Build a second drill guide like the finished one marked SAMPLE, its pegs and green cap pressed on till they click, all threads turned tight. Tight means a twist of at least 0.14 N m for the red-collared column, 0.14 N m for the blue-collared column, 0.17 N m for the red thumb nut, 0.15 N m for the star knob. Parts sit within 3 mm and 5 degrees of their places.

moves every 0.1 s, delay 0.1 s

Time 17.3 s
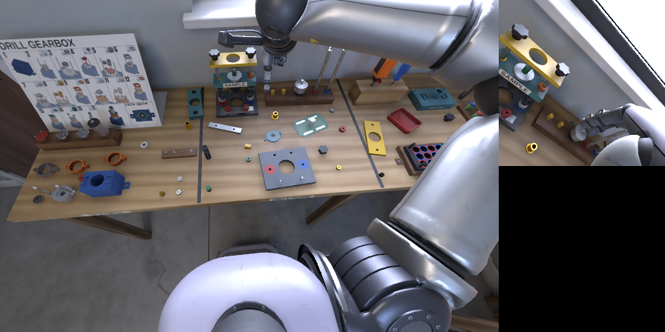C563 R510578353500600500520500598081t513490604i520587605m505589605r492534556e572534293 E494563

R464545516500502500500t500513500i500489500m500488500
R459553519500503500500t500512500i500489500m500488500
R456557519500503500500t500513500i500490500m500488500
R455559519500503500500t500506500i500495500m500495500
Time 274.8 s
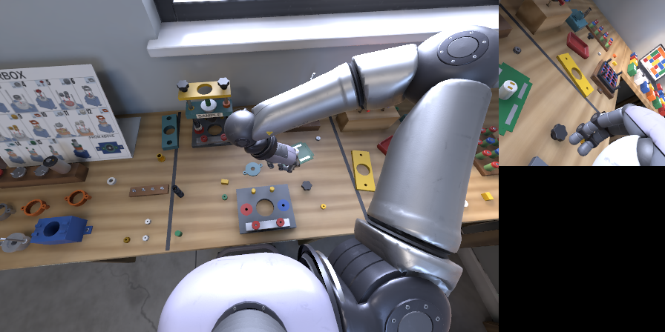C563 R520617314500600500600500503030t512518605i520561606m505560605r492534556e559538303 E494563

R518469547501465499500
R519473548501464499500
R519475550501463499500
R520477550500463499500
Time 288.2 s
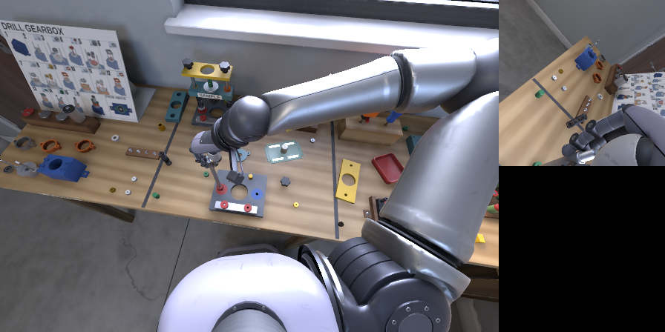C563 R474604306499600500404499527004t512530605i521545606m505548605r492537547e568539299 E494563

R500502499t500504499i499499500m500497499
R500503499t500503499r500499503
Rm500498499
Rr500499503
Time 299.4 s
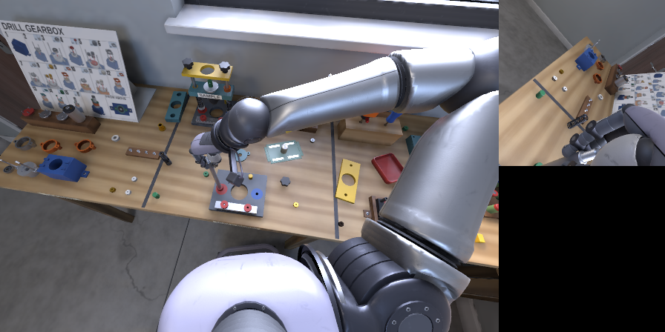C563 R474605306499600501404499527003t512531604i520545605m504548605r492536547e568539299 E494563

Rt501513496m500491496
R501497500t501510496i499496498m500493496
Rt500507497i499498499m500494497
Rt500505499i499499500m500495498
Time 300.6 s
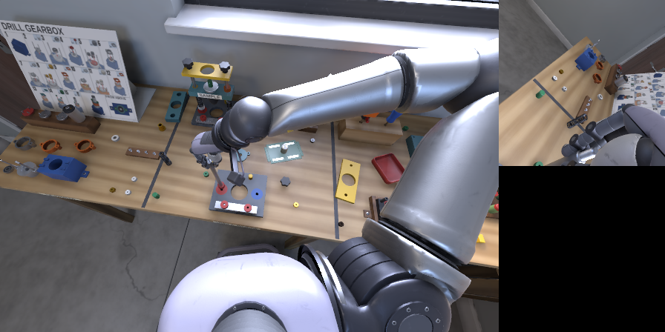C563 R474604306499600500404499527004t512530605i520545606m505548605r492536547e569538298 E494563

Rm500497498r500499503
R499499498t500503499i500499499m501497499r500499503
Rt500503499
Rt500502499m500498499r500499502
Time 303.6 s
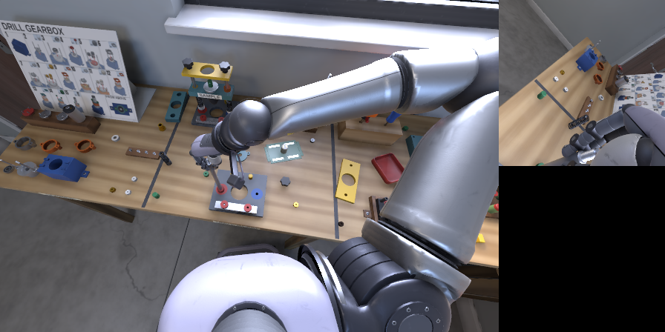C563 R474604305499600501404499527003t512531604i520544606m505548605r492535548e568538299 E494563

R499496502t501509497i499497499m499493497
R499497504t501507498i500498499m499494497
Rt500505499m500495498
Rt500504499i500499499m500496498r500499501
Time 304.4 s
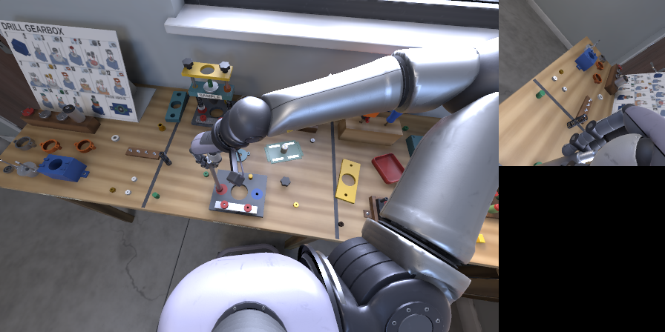C563 R474604306499600500404499527005t513530605i520546606m505548606r492535550e568538298 E494563

Rt500502499r500499502
R501498501m500498499
R502498503r500500502
hold
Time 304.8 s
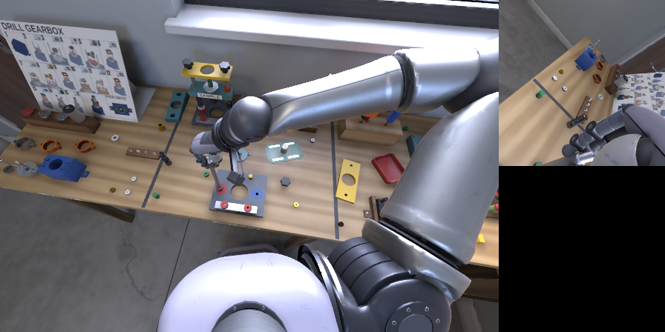C563 R474604306499600500404499527005t513529605i520545606m505548606r492534552e569538298 E494563

Rt500506498i500498499m500496498
Rt500509497i499496498m500495497r500500498
Rt500511497m500494497
Rt501514496i498494498m500492497
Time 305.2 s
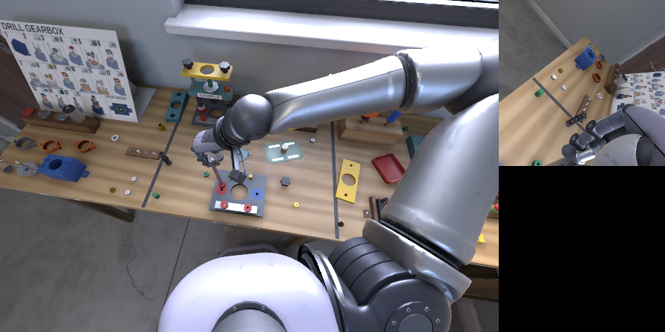C563 R475604307499600500404499527003t513530604i520545605m505548605r492534552e569539298 E494563

Rt501516494i498493497m500491495r500500498
Rr500500498
R499500499t500511496i499494498m500493496r500500498
R499501499t500508497i499496498m500494497r500500498
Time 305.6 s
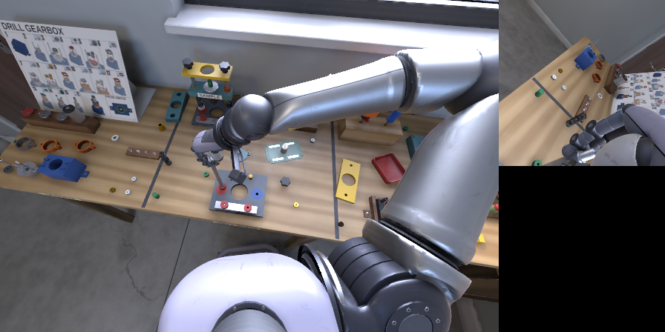C563 R475604307499600500404499527002t513531604i520545605m505548605r492534550e569539298 E494563

R499503499i499496499r500501498
R500503499t500507498
R500503499t500510497m500492497
Ri498495498r499501499
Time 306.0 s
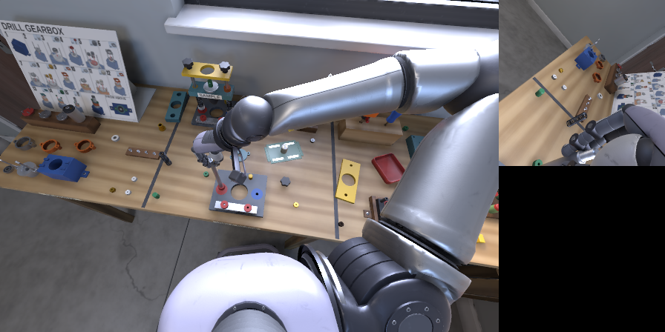C563 R475604307499600501404499527003t513530604i521544606m505548605r492535548e569539298 E494563

Ri498496498m499494497
R499502500t500508498i499498499
Rt500506498m499496498
Rt501507498m500495498r500500501
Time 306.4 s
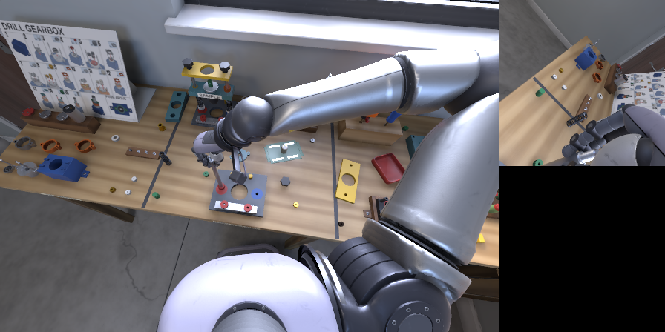C563 R475604307499600501404499527003t512530604i520544605m505548605r491536547e569539298 E494563

Rt501509497i499497499m500494497
Rt501511497i499496499m500493497
Rt501512496r500500499
R499499499i499495498m500492497
R499497499t501510496i499496498m500494497
R499496499t500507498i499498499m500495498
R498497498t500505499r500500501
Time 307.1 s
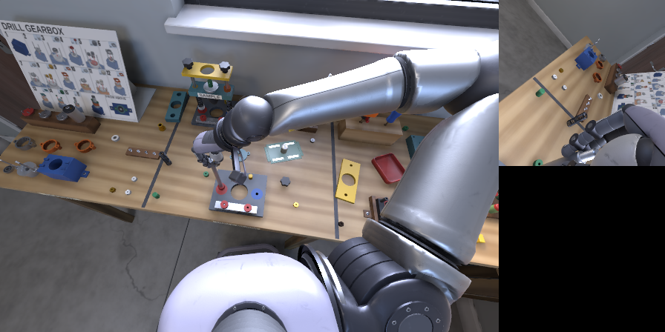C563 R475604307500600500404499527003t513531604i521544605m505548605r491536547e569539298 E494563

Rt500507498m500494497
Rt501509497i499497499m500493497
Rt500507498m500495498
Rt500505498i499498499m500496498
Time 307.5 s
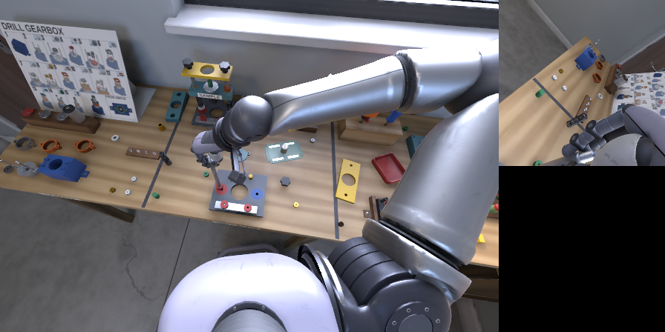C563 R475604306499600500404499527003t513530604i520545606m505548605r491536548e569539298 E494563

Rt500504499r501499501
Rt500503499i500499500m500496498r501499502
Rt500507498i500498499m500495497
R498499500t501511497i499496499m500493497r500500501
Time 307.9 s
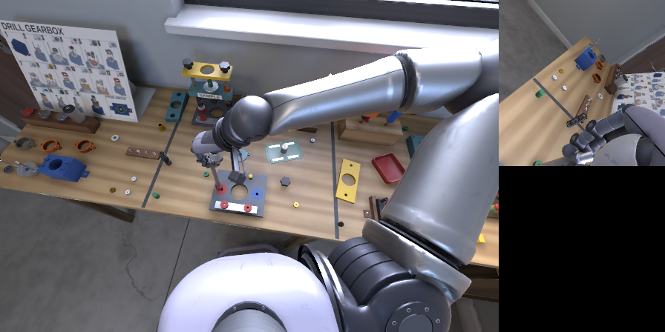C563 R475604306499600500404499527004t513530605i520545606m505548605r492535549e569539298 E494563

R498499501r500500499
Rr500501498
Rt500508497m500494497
Rt500506498i499497499m500495498
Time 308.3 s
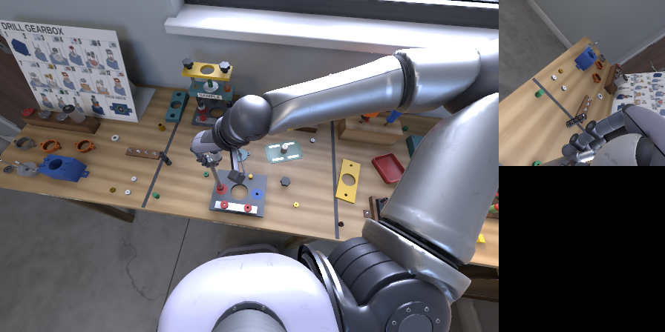C563 R474604307499600500404499527003t513531605i520545606m505548606r492536548e569539298 E494563

Rt499504498i499498499r500500501
Rt499504499i499499499m499496498r500499502
Rt500503499
Rt500506499r500499502
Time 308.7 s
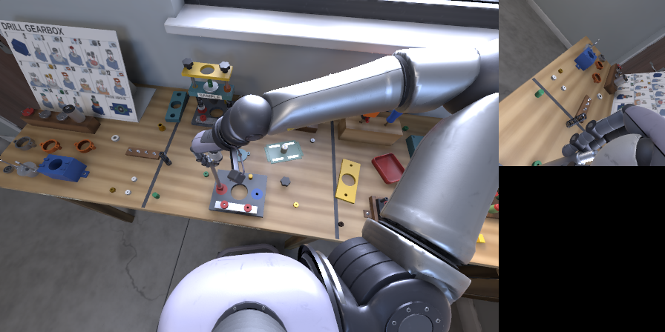C563 R474604307499600500404499527004t512530605i520545605m505548606r492535549e569539298 E494563

R500499498t501510497i499496499m500494497r500500501
R500499496t501514495i499494498m500492496r500500499
Rt501512496m500493497
R500499497t500509497i499496499m500494497r500500498
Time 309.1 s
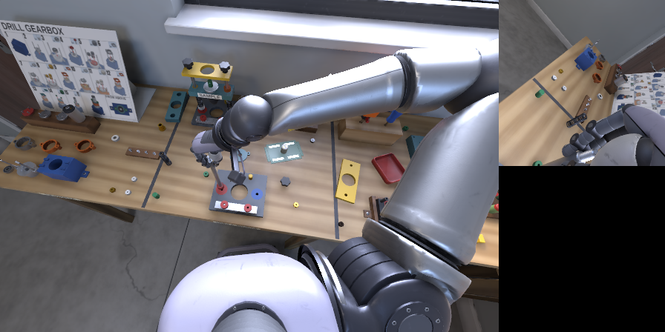C563 R475604306499600500404499527003t513531604i520545605m505548605r492535550e569539298 E494563

Rt500506498i499497499m500495498r500501498
Rt500505498i499498499r500501499
R499499499t500504499m500496498r500500501
Rt500504499i500499500
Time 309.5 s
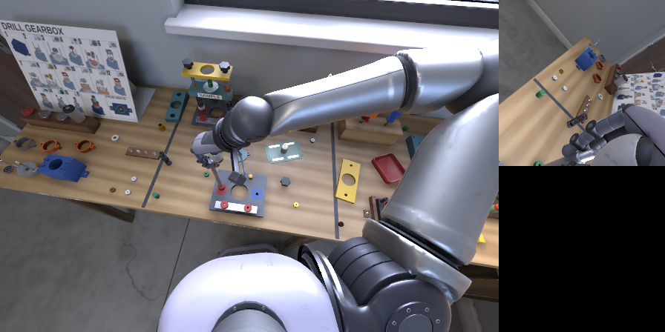C563 R475604306499600500404499527004t513530604i520545605m505548605r492536548e569538298 E494563

Rt500507498i499497499m500495497r500499502
R498499498t500511497i499496499m500493497r499500500
R497499498t500509497m500494497
Rt500508498i499497499m500495498r500501498
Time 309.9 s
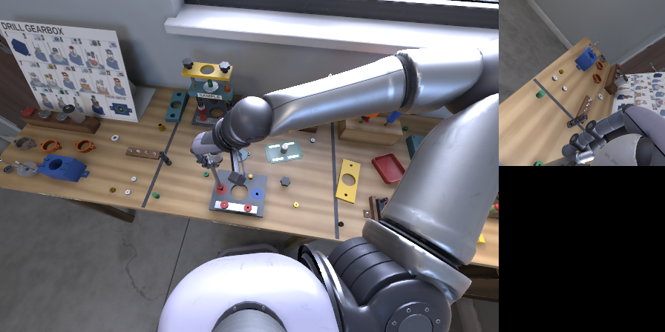C563 R475604306499600500404499527003t513530605i520545606m505548605r491535549e569538298 E494563

Rt500506498i499498499m500495498r500500499
Rt499504498m500496498
Rt499504499i500499500r500499502
Rt499503499m500497499r500499503
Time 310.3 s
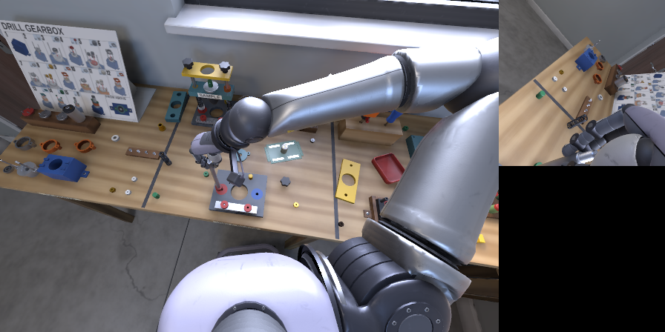C563 R474604306499600500404499527004t512530604i520545606m505548605r491535548e569538298 E494563

Rt500507498i499497499m500495498
Rt500508498r500501500
R499500500t500506498i499498499r500501499
R499501501t500505498i500499499m500496498
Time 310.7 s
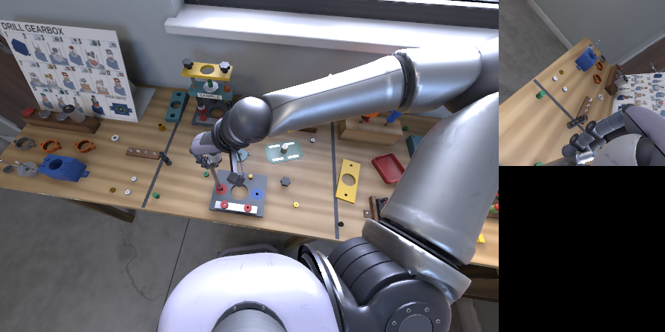C563 R474604306499600500404499527004t512530605i520545606m505548606r491535550e568538298 E494563

R499502501t500504499i500499500r500499500
R499503500r500499501
Rt500508498i499497499m500494497
R499503499t501512496i498495498m500493497r500500499
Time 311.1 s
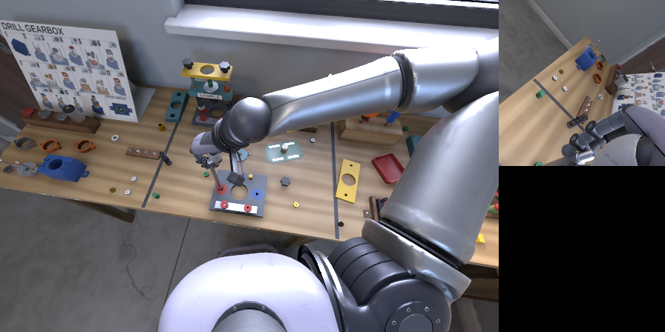C563 R474604306499600500404499527004t512529605i521545606m505548605r491535550e568538298 E494563

Rt500509498i499497499m500495498r500501498
R499502500t500507498i499498499
Rt500506498i500499499m499496498
Rt500505498r500500501
Rt500504499i500499500m500497499
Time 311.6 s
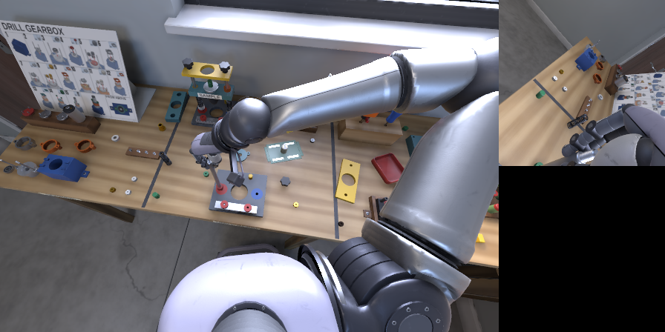C563 R474604306499600501404499527004t512530605i520545605m505548605r491535548e568538299 E494563

Rt501508498i499498500m500495498
Rt501513496i498495499m500493497
R500499500t502517494i498493497m500491496r500500499
R500497500t501513496i499494498m500492497
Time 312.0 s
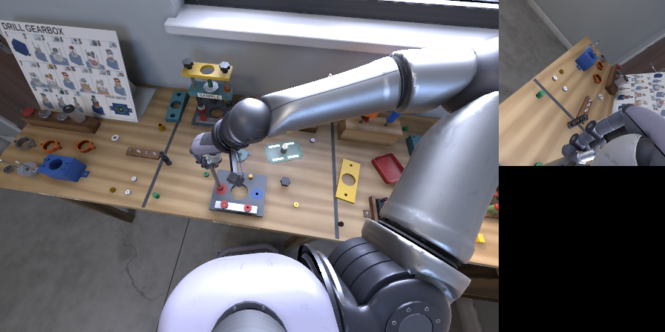C563 R474604306499600501404499527003t513530604i520545606m505548605r491535549e568539299 E494563

R501496499t501510497i499496499m500494498r500501498
R501497498t500507498i499498499m499495498
R501497498t500506498i499498499
Rt500504499i499498499m499496498r500499501
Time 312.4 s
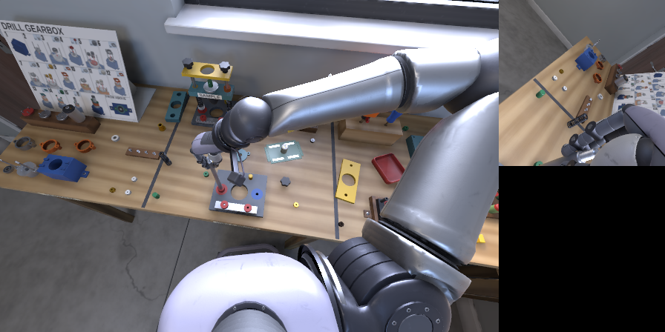C563 R475604306499600500404499527003t513530605i521545606m505548606r491536548e569538298 E494563

R500499499i499498499r500499502
Rt500503499m500497499r500499503
Ri500499500r500499503
Rt500503499m501498499
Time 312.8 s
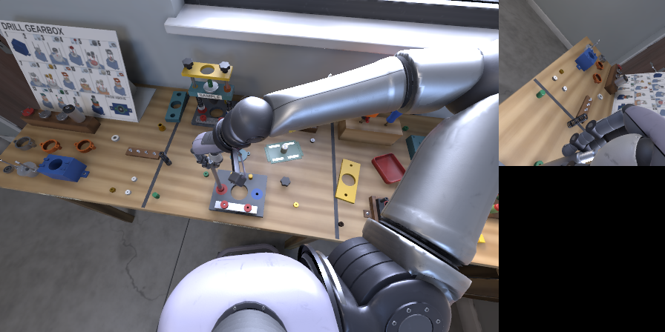C563 R475604306499600500404499527004t513530605i520545606m505548605r491535549e569538298 E494563

Rr500499502
R499499501t499502499
R498499503r500500502
hold
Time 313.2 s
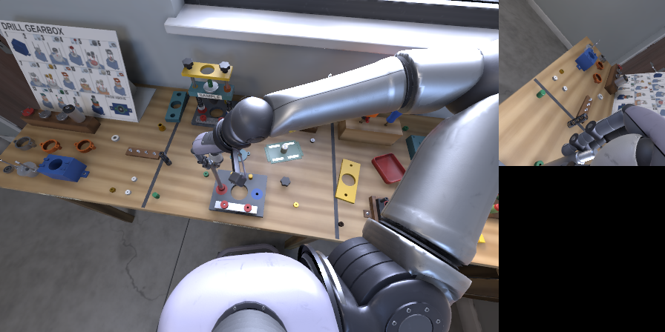C563 R475604306499600500404499527005t513529605i521546606m506548606r491534552e569538298 E494563

R499499502t500504499
R499499501t501508498i499497499m499496498r500500499
Rt501510498m499495498r500500498
Rt501509498i499496499
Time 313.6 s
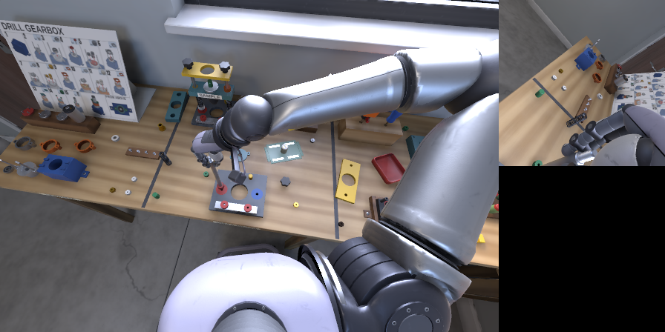C563 R475604307499600500404499527005t512529605i521545606m505548606r491534553e569539298 E494563

Rt501507498i499496498r500500498
Rt500504498i499497498m500496498r500501498
R498500497t500503499i499498499
R497500495i499499500m500497499r500500501
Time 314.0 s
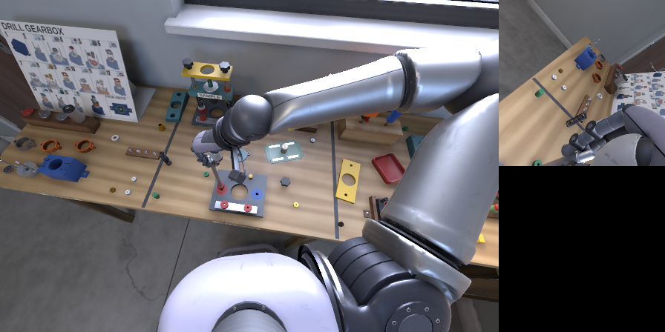C563 R475604307499600500404499527004t513530605i521545606m505548606r491534551e569539298 E494563

R497499494t501506498i499498499m500496498
R498499496t501511497i499495498m500494497r500500501
Rt501509498i499496499m500495498r500501498
Rt501509497m500494497
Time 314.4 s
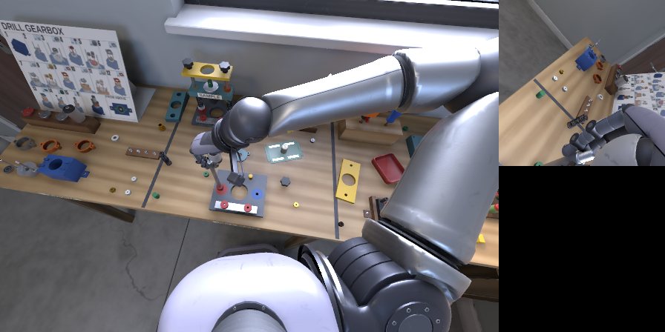C563 R474604306499600501404499527004t513530604i520545605m505548605r491535551e568538298 E494563

Rm500495497
Rt500506498m500495498r500500498
Rt500504499i499497499m500497499r500500499
R500499500i499498499r500499501
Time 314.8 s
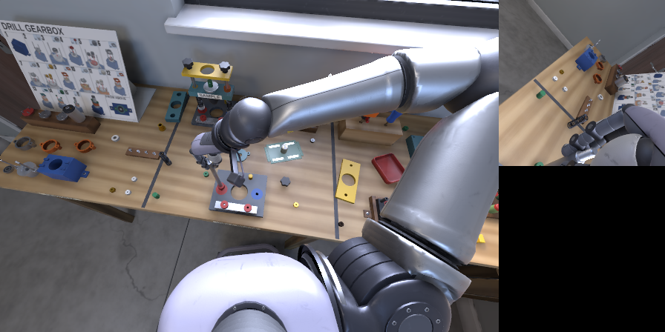C563 R474604305499600500404499527003t513530604i521545606m505548605r491536549e568538298 E494563

R502498501t500503499r500499502
Ri499499499r500499503
R501499501t500503499
Rm500498499r500500502
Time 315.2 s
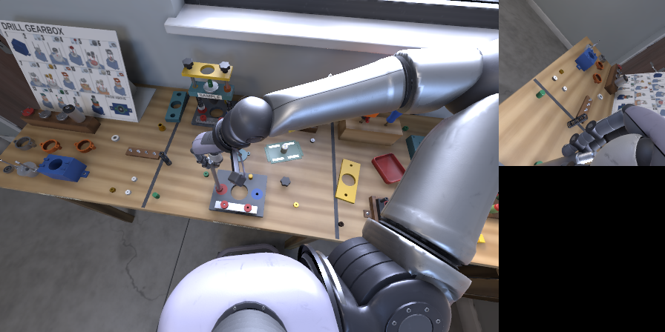C563 R475604306499600500404499527005t513529605i520545606m505548606r491535550e569538298 E494563

Rt500505498i500498499m500496498
Rt501510497i499496498m500495497r500500499
Rt501512497i499495499m500494497r500500498
Rt501516495i498493498m499492496
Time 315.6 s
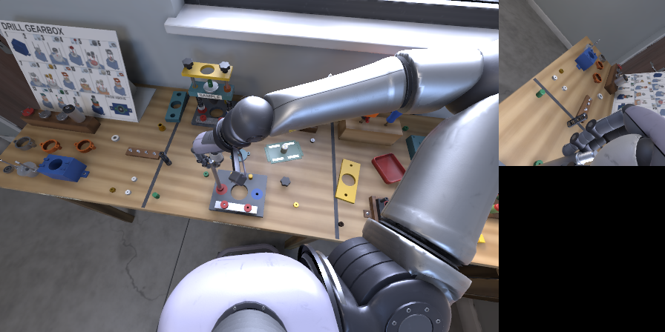C563 R475604306499600500404499527004t513530604i520545605m505548605r491535552e569538298 E494563

R500499500t501517494i498492497m499490495r500501498
R501500501t501513495i498493497m500492496r500501498
R501501501t500509497i499495498m500494497
R500502500t500507498i499497499m500495498r500501498
